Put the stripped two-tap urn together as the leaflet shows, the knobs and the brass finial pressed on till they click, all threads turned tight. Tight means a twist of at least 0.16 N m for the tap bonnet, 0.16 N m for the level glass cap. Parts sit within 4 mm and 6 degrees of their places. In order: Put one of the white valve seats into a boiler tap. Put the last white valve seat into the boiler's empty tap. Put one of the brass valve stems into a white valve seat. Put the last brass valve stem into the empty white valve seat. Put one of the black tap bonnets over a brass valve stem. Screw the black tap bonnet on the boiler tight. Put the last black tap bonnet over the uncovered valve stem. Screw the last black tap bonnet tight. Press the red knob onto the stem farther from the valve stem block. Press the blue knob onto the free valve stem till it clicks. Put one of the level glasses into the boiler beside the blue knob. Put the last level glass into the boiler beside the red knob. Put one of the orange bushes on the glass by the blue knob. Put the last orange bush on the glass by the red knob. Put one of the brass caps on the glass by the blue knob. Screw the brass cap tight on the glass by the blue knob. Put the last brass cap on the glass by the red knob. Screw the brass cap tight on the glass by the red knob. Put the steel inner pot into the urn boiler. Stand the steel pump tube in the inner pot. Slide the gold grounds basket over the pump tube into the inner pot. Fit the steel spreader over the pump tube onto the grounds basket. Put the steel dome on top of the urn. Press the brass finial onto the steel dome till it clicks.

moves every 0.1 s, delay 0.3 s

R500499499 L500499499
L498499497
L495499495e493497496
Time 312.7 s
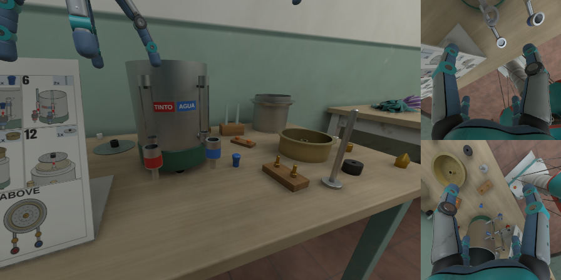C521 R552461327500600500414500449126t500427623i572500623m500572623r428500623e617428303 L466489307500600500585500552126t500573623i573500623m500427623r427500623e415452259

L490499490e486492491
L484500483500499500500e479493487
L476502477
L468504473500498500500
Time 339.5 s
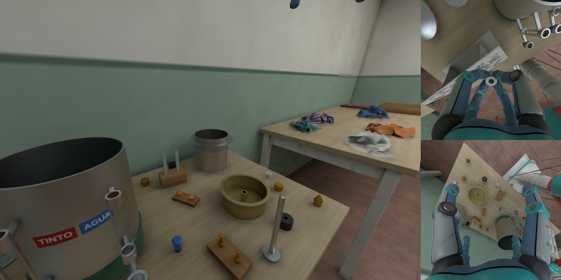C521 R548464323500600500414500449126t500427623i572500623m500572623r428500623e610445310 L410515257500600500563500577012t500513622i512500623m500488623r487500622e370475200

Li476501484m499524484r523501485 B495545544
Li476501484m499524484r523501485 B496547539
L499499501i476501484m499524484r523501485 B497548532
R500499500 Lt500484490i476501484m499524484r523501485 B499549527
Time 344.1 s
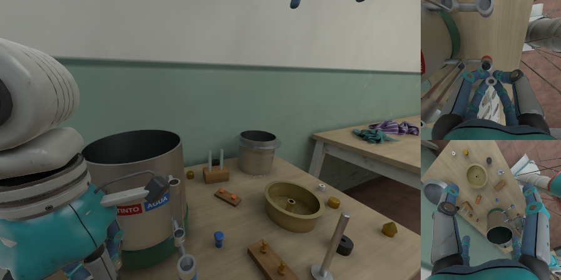C521 R550466324500600500414500449126t500427623i572500623m500572623r428500623e611447311 L465555278501600500593499463012t500513622i512500623m500488623r487500622e402500243

L500502503i476502484m499524484r523502485
L499502504i476502484m499524484r523502485
L499503504i476502484m499524484r523502485
L500503504i476502484m499524484r523502485
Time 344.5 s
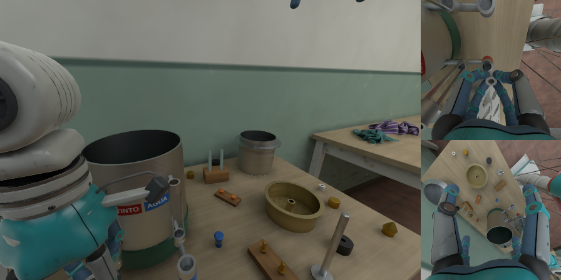C521 R550466324500600500414500449126t500427623i572500623m500572623r428500623e611447311 L465556279501600500593499463012t500513622i512500623m500488623r487500622e402500244

L500503503t500484491i476502484m499524484r523502485
L500503501i476502484m499524484r523502485
L500504499i476502484m499524484r523502486
L500504499i476502484m499524484r523502486
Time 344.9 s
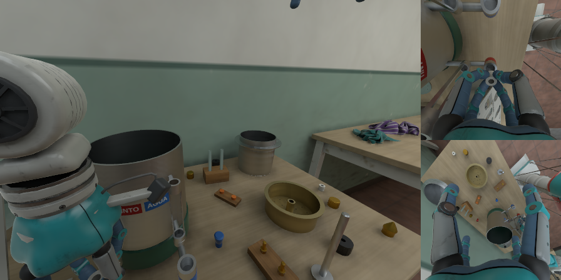C521 R550466324500600500414500449126t500427623i572500623m500572623r428500623e612447311 L465558281501600500593499463012t500513622i512500623m500488623r487500622e403500244

L500504500i476502484m499524484r523502485
L500504500i476502484m499524484r523502485
L500504499i476502484m499524484r523502485
L500503499i476502484m499524484r523502485
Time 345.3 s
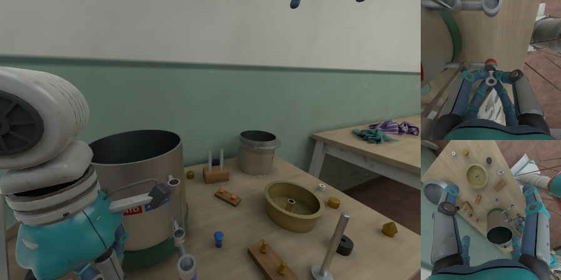C521 R550466324500600500414500449126t500427623i572500623m500572623r428500623e611447311 L465560281501600500593499463012t500513622i512500623m500488623r487500622e403502244

L501502499i476502484m499524484r523502485
L501502499i476502484m499524484r523502485
L500502500i476502484m499524484r523503485
L500502500i476503484m499524484r523503485
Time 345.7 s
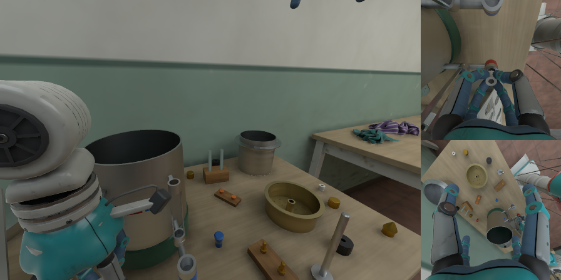C521 R550466324500600500414500449126t500427623i572500623m500572623r428500623e611447311 L464562281500600500593499463012t500513622i512500623m500488623r487500622e403503243

L501502499i476503484m499524484r523503485
L501502499i476503484m499524484r523503485
L500502500i476503484m499524484r523503485
L500502500i476503484m499524484r523503485
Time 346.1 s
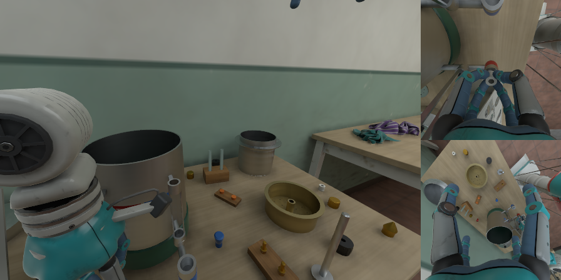C521 R550466324500600500414500449126t500427623i572500623m500572623r428500623e612447311 L465564281501600500593499463012t500513622i512500623m500488623r487500622e403503243

L500502499i476503484m499524484r523503485
L500502499i476503484m499524484r523503485
L500502499i476503484m499524484r523503485
L500499499i476503484m499524484r523503485
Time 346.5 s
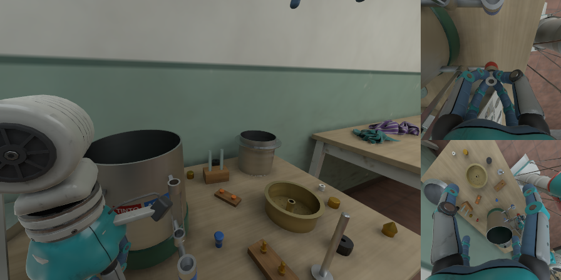C521 R550466324500600500414500449126t500427623i572500623m500572623r428500623e611447311 L465565281501600500593499463012t500513622i512500623m500488623r487500622e404504243

Li476503484m499523484r523503485
Li476503484m499524484r523503485
Lt500484490i476503484m499523484r523503485
Li476503484m499523484r523503485
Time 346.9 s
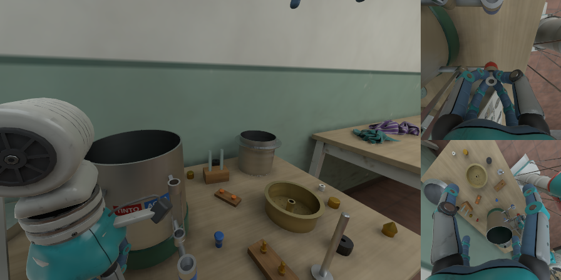C521 R550466324500600500414500449126t500427623i572500623m500572623r428500623e611447311 L464566281500600500593499463012t500514622i512500623m500488623r487500622e403504243

Li476503484m499523484r523503485
Lt500485491i477502485m499523485r522502486
L501499500t500492496i488501494m499512494r511501494
Lt500501500i500500501m500500501r500500501
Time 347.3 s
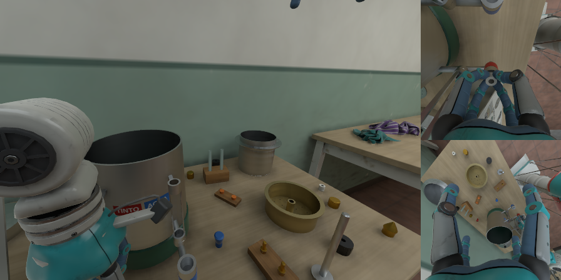C521 R550466324500600500414500449126t500427623i572500623m500572623r428500623e611447311 L464566281501600500593499463012t500513622i512500623m500488622r487500622e403504243

Lt500502500i502500500m500499500r499500500
Lt500502500i503500500m500497500r498500500
Lt500503499i504500499m500496499r497500499
Lt500506500i507500500m500492500r494500500
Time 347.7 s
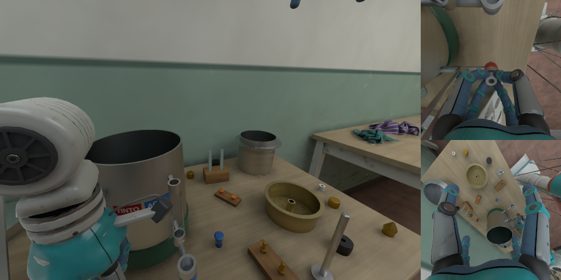C521 R550466324500600500414500449126t500427623i572500623m500572623r428500623e611447311 L465565281500600500593499463015t500515623i513500623m500487623r485500623e404504243

L500499499m500491500r493500500
Lt500503501m500494501
Lm500498500r498500500
hold
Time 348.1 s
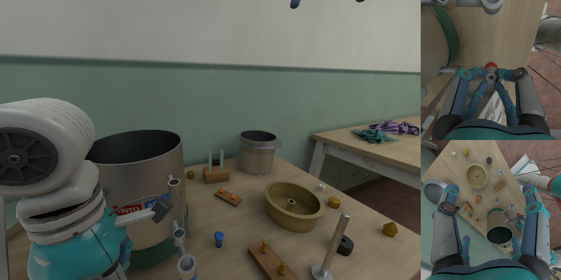C521 R550466324500600500414500449126t500427623i572500623m500572623r428500623e611447311 L465566281500600500593499463025t500520622i519500623m500482623r481500623e404504243

hold
R501498500t500505500i495500500m500495500r505500500 L500494500
R503500501t500512500i488500500m500488500r512500500 L500488499
R508509505t500511500i489500500m500489500r511500500 L499481497
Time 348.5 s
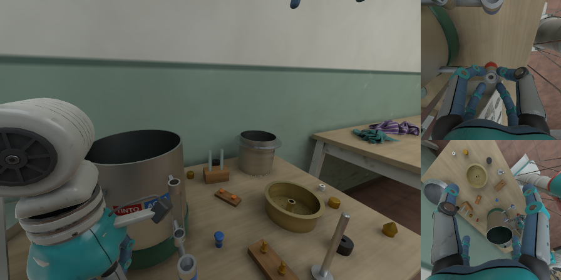C521 R550466324500600500414500449126t500427623i572500623m500572623r428500623e611447311 L465566281501600500593499463030t500522623i522500623m500478623r478500623e404504243

R512520509t500509499i490500499m500490499r510500499 L497475495500499501500
R517530513t500506500i490500500m500490500r510500500 L490471488500497501500
R521537516t500505500i489500500m500489500r511500500 L482470481500495500500
R523543518t500505500i488500500m500488500r512500500 L472469473500492500500
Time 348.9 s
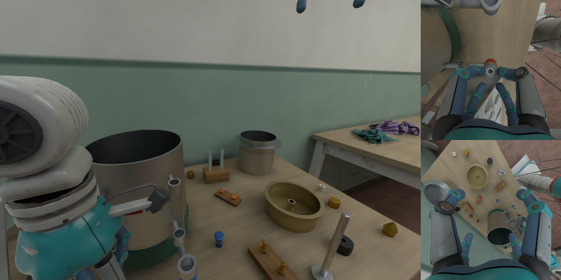C521 R552469326501600500414500449109t500439623i561500624m500561624r439500624e613447310 L464560280500600500593500464030t500522623i522500623m500478623r478500623e403502243

R525547520t500506500i489500500m500489500r511500500 L464468468500490500500
R526548521500499501500t500508500i489500500m500489500r512500500 L457468467499486500500
R526548522t500508500i488500500m500488500r512500500 L454470468499481500500
R526548522t500509500i488500500m500488500r512500500 L452472469500478500500
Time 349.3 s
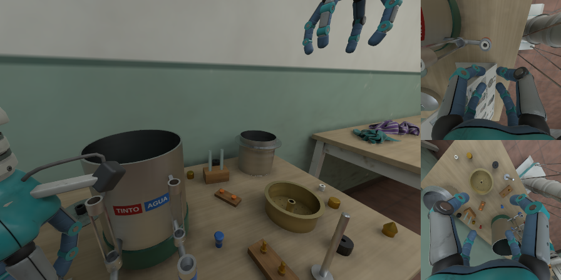C521 R561487334501600500414500449089t500446623i548500623m500548623r452500623e622450302 L454546271500600501596500473030t500522623i522500623m500478623r478500623e393495238

R526549521501499500500t500508500i495500500m500495500r505500500 L449473470500477500500
R526549521t500511500i494500500m500494500r506500500 L447474473499477500500
R526549521t500512500 L447475476499478501500
R525549522t500504499i492500498m500492498r508500498 L447477479499481501500
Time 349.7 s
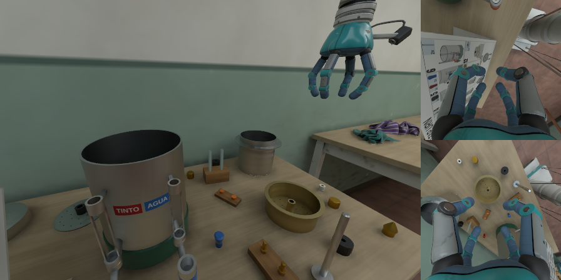C521 R573509344500600499414500448066t500456623i535500624m500535624r465500624e627451296 L433534257500600501600500502030t500522623i522500623m500478623r478500623e376487218

R525550522501499500500t500513496i478500492m500478492r522500492 L448479481500485500500
R525549522t500504499i495500499m500495499r504500499e494515514 L453482485500490500500
R525549522t500512497i488500496m500488496r511500496 L459484488500493500500
R524548522t500497502i511500504m500511504r488500504 L467488492500495500500
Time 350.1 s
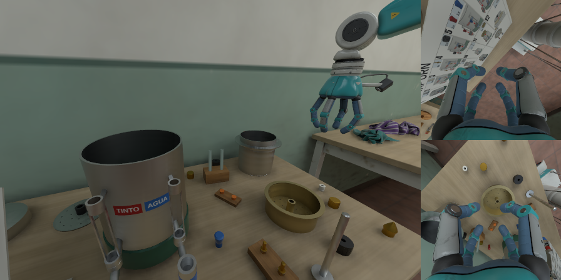C521 R584532354500600500415500447048t500467623i528500622m500528622r472500622e627455299 L410523246500600500595500532030t500522623i522500623m500478623r478500623e367475191

R525550521500499500500 L473491495499497501500
R524548520r489500503 L482494497499498501500
R522545519 L490496498500499500500
R518540516 L495498499
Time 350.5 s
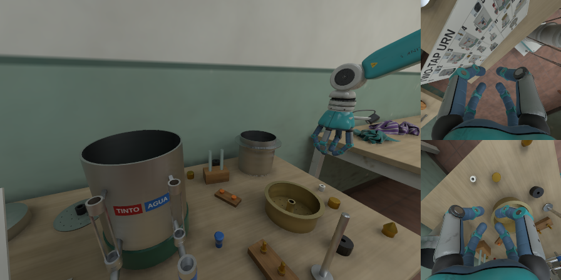C521 R597557365500600500416500446040t500472622i525500622m500525622r474500622e622468308 L391517241500600500591500542030t500522623i522500623m500478623r478500623e368467173

R515534513
R511528509i501500500m500501500
R507522506
R504514503
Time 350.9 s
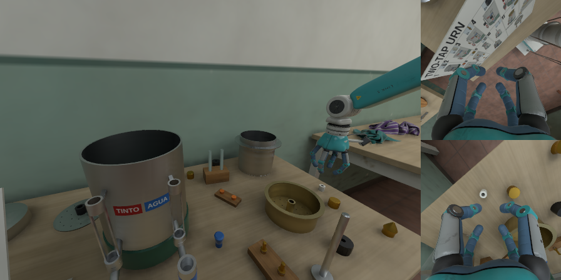C521 R605575372500600499416500445046t500470623i529500623m500530623r470500623e617482313 L388516241500600500590500543030t500522623i522500623m500478623r478500623e368466171

R501508501
hold
R500500499
hold
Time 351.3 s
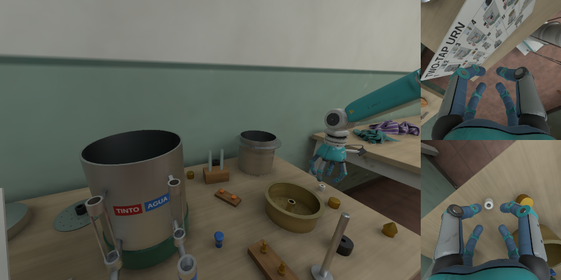C521 R608583374500600500416500446047t500470623i530500623m500530623r470500623e614488315 L388517241500600500590500543030t500522623i522500623m500478623r478500623e368466171

hold
hold
hold
R500498500
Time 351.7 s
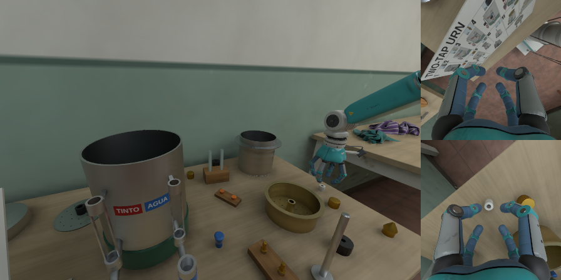C521 R608583374500600500416500446047t500470623i530500623m500530623r470500623e613489315 L388517241500600500590500543030t500522623i522500623m500478623r478500623e368466171

R500497500
hold
hold
hold
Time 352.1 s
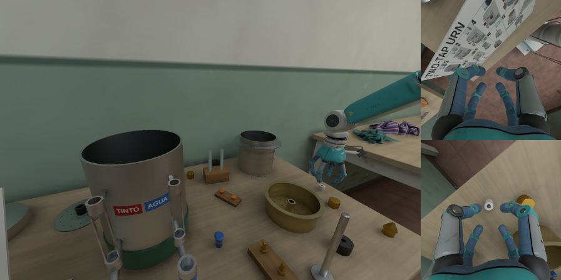C521 R607583374500600500416500446047t500470623i530500623m500530623r470500623e613489315 L388517241500600500590500543030t500522623i522500623m500478623r478500623e368466171

R501502499t500505500i494500500m500494500r505500500
R502506500
R504512501t500505500i494500500m500494500r505500500
R506516502t500505500i494500500m500494500r505500500
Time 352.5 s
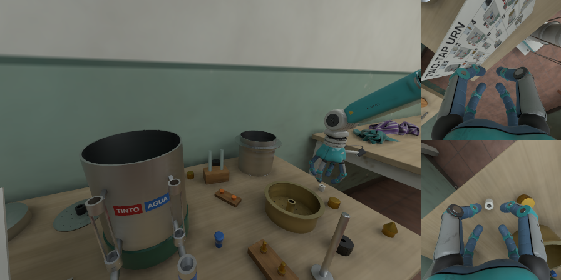C521 R608583374500600500416500446047t500470623i530500623m500530623r470500623e614488315 L388517241500600500590500543030t500522623i522500623m500478623r478500623e368466171

R504516502t500505500i494500500m500494500r505500500
R501513501t500505500i494500500m500494500r505500500
R500509500t500505500i494500500m500494500r505500500
R500505499t500505500i494500500m500494500r505500500
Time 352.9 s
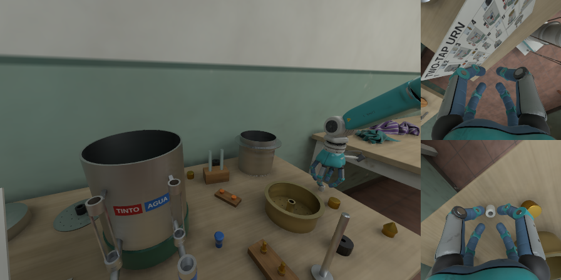C521 R609589375500600500416500446033t500477623i523500624m500523624r476500623e611493316 L388517241500600500590500543030t500522623i522500623m500478623r478500623e368466171

Rt500505500i494500500m500494500r505500500
Rt500505500i494500499m500494499r505500500
Rt500505500i493500499m500493499r505500500
Rt500500499i498500499m500498499
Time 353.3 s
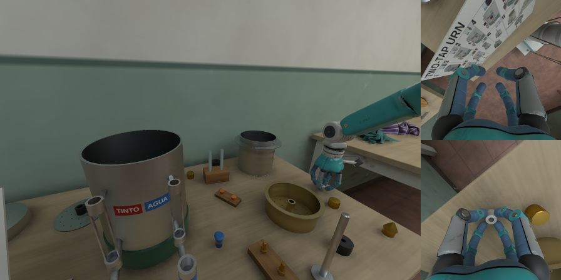C521 R609593375500600500416500446020t500483623i516500624m500516624r481500623e609497316 L388517241500600500590500543030t500522623i522500623m500478623r478500623e368466171

Rt500507496i489500495m500488494r510500495
Rt500514492i480500488m500479487r519500488
Rt500519489i474500482m500473482r525500483
hold
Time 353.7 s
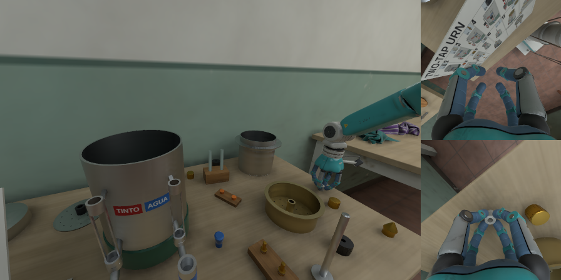C521 R609593375500600500416500446016t500485624i513500624m500514624r484500624e609497316 L388517241500600500590500543030t500522623i522500623m500478623r478500623e369466171

Rt500515492i478500486m500478486r520500488
Rt500512493i482500489m500482489r516500491
hold
hold
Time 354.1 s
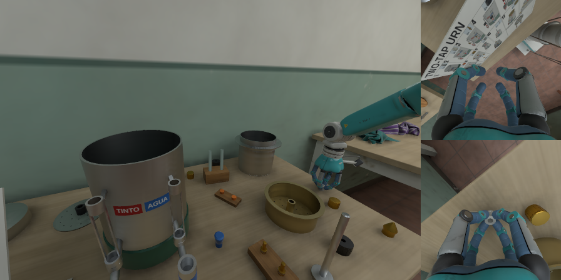C521 R609593375500600500416500446013t500486623i512500623m500513623r486500622e609497316 L388517241500600500590500543030t500522623i522500623m500478623r478500623e369466171

R500495500
R500490499
R497484495
R493479490500499500500
R486474483
R480471476500498500500
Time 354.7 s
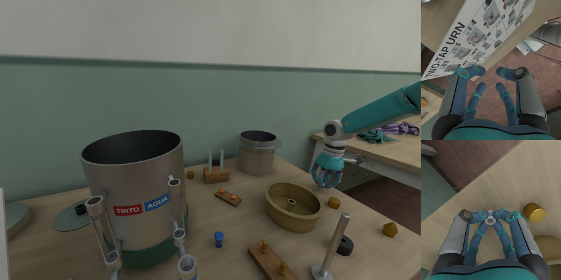C521 R609591374500600500416500446013t500486623i512500623m500513623r486500623e610496316 L388517241500600500590500543030t500522623i522500623m500478623r478500623e369466171

R473468469500497500500
R468466465500496501500t500513493i481500488m500480488r518500490
R464466463500495501500t500515492i478500486m500478486r520500488
R462467463499495500500t500516490i476500484m500476484r522500486
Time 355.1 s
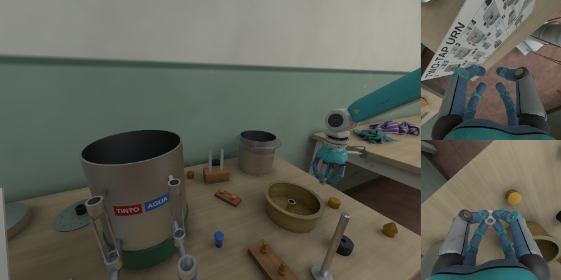C521 R602579366501600500418501443013t500486623i512500623m500513623r486500623e617483313 L388517241500600500590500543030t500522623i522500623m500478623r478500623e368466171

R461468463499494500500t500517490i475500483m500475483r523500485
R460470464499492501500
R459471464499491501500
R458473464500491500500
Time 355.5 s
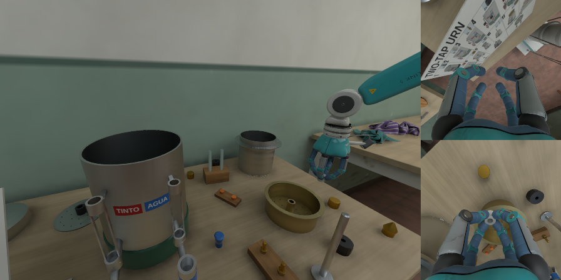C521 R586565350500600501422501438013t500487622i512500623m500512623r486500622e623469307 L388517241500600500590500543030t500522623i522500623m500478623r478500623e368466172

R456474464500490500500
R455476465499490500500e488500513
R454477466499490500500t500514492i478500486m500478487r520500489
R454479467500490500500t500512494i482500489m501482490r516500492
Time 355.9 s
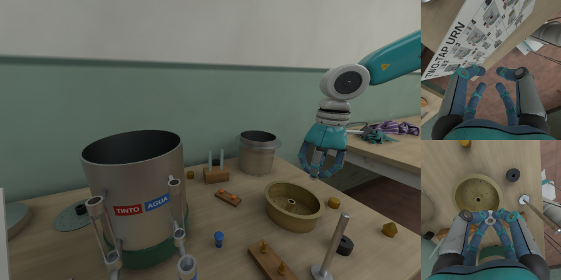C521 R564552333500600501432501426013t500487622i512500623m500512623r486500622e623464306 L388517241500600500590500543030t500522623i522500623m500478623r478500623e368466172

R453482466500490500500
R451484467500490500500r517500491
R450486468499491500500e451513532
R450488468499492500500
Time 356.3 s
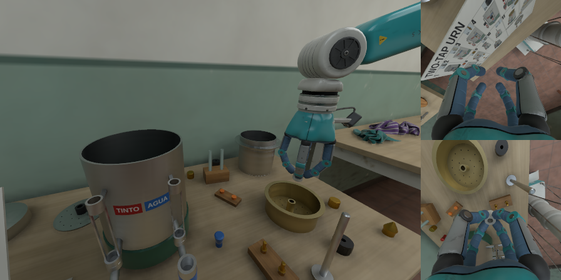C521 R544543318500600501444501417013t500486623i512500623m500513623r486500623e612468316 L388516241500600500590500543030t500522623i522500623m500478623r478500623e369466171

R448492468500492500500
R448496470500493500500
R451501473500495501500
R456506476500496501500e443513505
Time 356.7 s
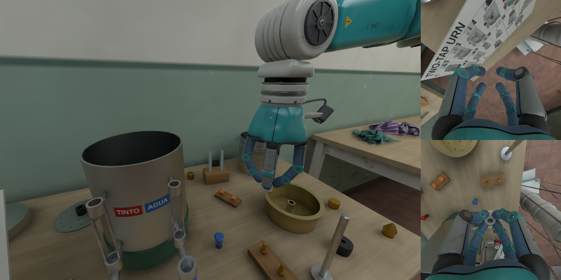C521 R524539306500600500454500411013t500486623i512500623m500513623r486500623e595473327 L388517241500600500590500543030t500522623i522500623m500478623r478500623e368466171

R462510480e449510500
R468513484500498500500e459513497
R475518488500498500500
R482522491500498501500
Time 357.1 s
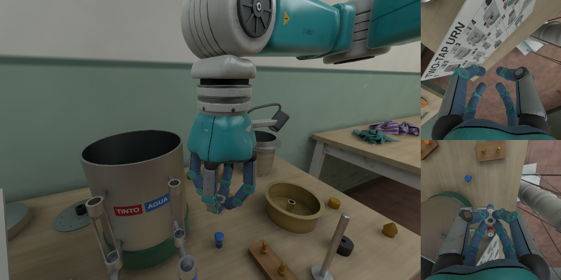C521 R503541295500600501461500408013t500486623i512500623m500513623r486500623e566480332 L388517241500600500590500543030t500522623i522500623m500478623r478500623e369466171

R489522495
R494520497
R498515499500499500500
R500509499
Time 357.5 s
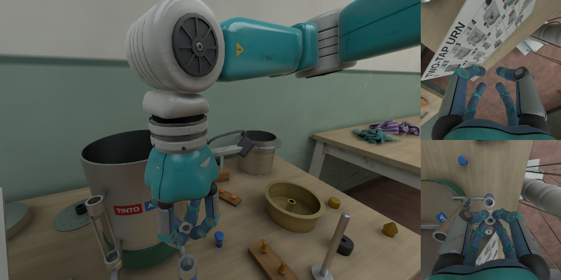C521 R492549290500600501464500407013t500486623i512500623m500513623r486500623e552486331 L388516241500600500590500543030t500522623i522500623m500478623r478500623e369466171

R500504499
hold
hold
hold
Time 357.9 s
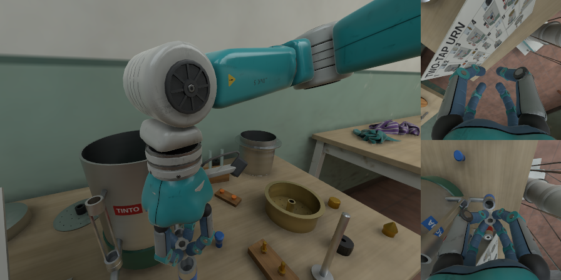C521 R491555290500600500465500406013t500486623i512500623m500513623r486500623e550491329 L388516241500600500590500543030t500522623i522500623m500478623r478500623e369466171

hold
R501499500
R502501501
R502503502
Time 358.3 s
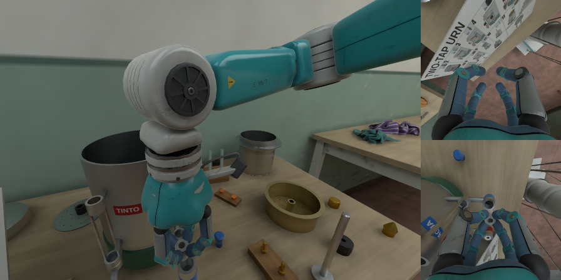C521 R491556290500600500465500407013t500486623i512500623m500513623r486500623e550491329 L388516241500600500590500543030t500522623i522500623m500478623r478500623e369466171

R502504502
R502504502
R502504501
R501504500
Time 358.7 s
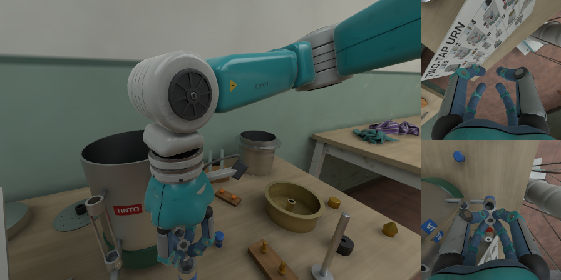C521 R492557291500600500464500407013t500486623i512500623m500513623r486500623e551491329 L388516241500600500590500543030t500522623i522500623m500478623r478500623e369466171

R500504500
R500504499
R500504499
R500505499
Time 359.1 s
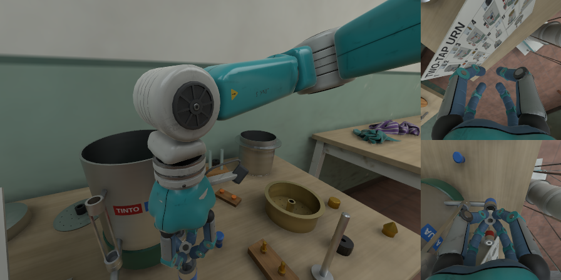C521 R492559291500600501464500407013t500486623i512500623m500513623r486500623e552493329 L388516241500600500590500543030t500522623i522500623m500478623r478500623e369466171

R501504499
R501502500
R500502500
R500502500
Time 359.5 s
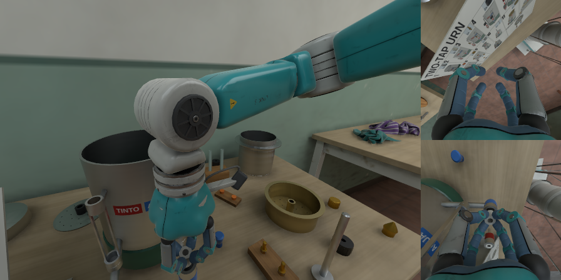C521 R492562291500600500465500406013t500486623i512500623m500513623r486500623e552494329 L388516241500600500590500543030t500522623i522500623m500478623r478500623e369466171

R500502499
R500502499
R501502500
R501502500
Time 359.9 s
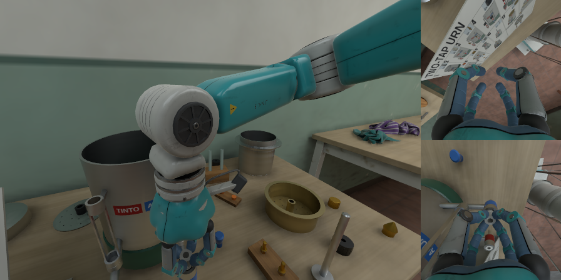C521 R492563291500600500465500407013t500486623i512500623m500513623r486500623e552495329 L388516241500600500590500543030t500522623i522500623m500478623r478500623e369466171

R500502499
R500502499
R501502499
hold
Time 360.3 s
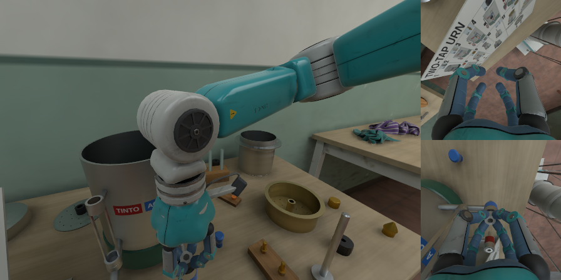C521 R492565291500600501465500407013t500486623i512500623m500513623r486500623e552496328 L388516241500600500590500543030t500522623i522500623m500478623r478500623e369466171

Rt500513492i481499488m501481489r517499490
Rt500514492i480499487m501480488r519499489
R500499500i480499487m501480488r519499489
Ri480499487m501480488r519499489
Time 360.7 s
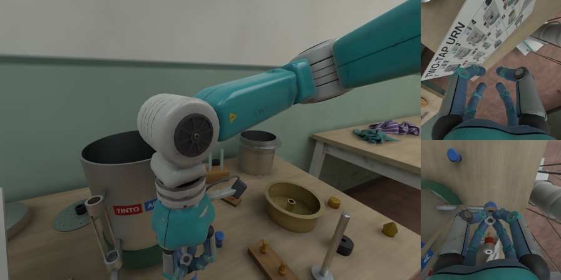C521 R492566291500600501465500407013t500486623i512500623m500512623r486500623e552497328 L388516241500600500590500543030t500522623i522500623m500478623r478500623e369466171

Ri480499487m501480488r519499489
Ri480499487m501480488r519499489
Ri480499487m501480488r519499489
Rt500507496i489499494m501489494r510499495
